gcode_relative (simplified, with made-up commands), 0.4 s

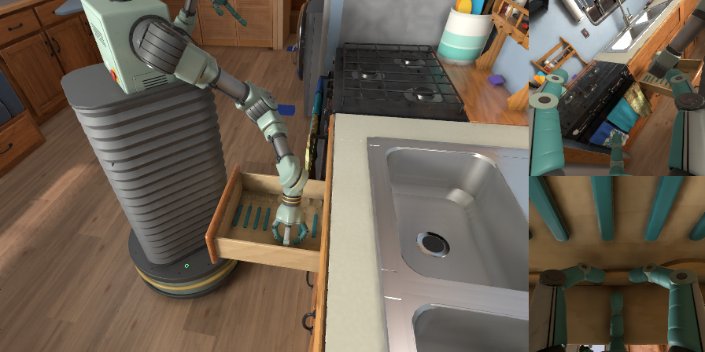R 201 -542 570, -30 -29 -91, 29 -93 21, 36, tips 0 -26 133, 23 13 133, -23 13 134. L 429 79 1138, 18 -93 -31, -98 -18 -2, 142, tips 0 82 147, 71 -41 147, -71 -41 147. Camera -178 -1016 1419, 40 63 -67, 83 -56 -3

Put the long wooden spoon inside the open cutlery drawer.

T1 G91 G1 X-3.7 Y28.3 Z70.6 A0.0 B0.0 C0.0 S36.5
T1 M100 (middle) -0.1 -0.2 -1.2
